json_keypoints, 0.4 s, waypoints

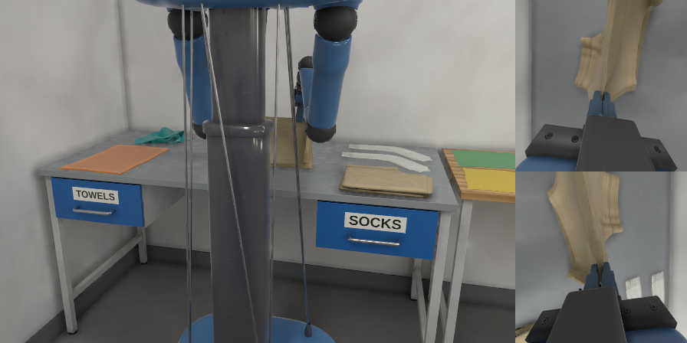R 550 -38 970, 31 19 -93, 95 2 32, 9. L 547 173 969, 31 -22 -92, -95 0 -32, 5. Base. Camera -1267 -370 1319, 92 26 -30, 27 -96 0
{"right": {"points": [512.6, -60.7, 1081.6, 536.5, -37.8, 965.4, 564.2, -37.2, 974.9]}, "left": {"points": [509.6, 199.6, 1079.6, 535.3, 173.1, 964.8, 559.1, 173.2, 972.8]}, "base": [0.0, 0.0, 0.000]}

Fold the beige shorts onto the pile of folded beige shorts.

{"right": {"points": [518.3, -70.4, 1137.0, 558.4, -50.2, 1025.0, 581.6, -50.1, 1036.3]}, "left": {"points": [514.9, 180.4, 1135.3, 558.7, 159.0, 1025.2, 576.6, 159.1, 1034.2]}, "base": [0.1, -0.2, 0.000]}
